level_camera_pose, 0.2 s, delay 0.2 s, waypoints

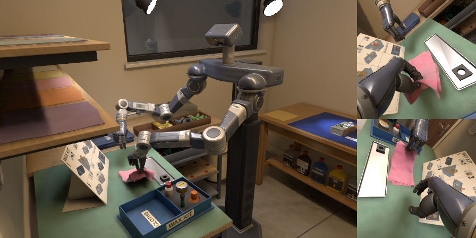R -337 653 1327, 0 100 0, 1 0 -100, 40, tips 15 19 125, 24 74 126, 6 75 126, -10 40 66, -22 39 60. L -207 675 1086, 0 100 0, 54 0 -84, 1, tips 10 -36 125, 25 -50 125, 6 -54 126, -10 -43 56, -22 -42 51. Base. Camera 1576, -1 35 94, 100 3 0
R416663582500600500501500400040t500500500i500500500m500500500r500500500l500500500 L448669521500600500554500416001t500500500i500500500m500500500r500500500l500500500 B500500500

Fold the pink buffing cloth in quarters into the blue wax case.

R416663582500600500500500400040 L448668522500600500554500416001t507474489i496511495m499514492l501501500
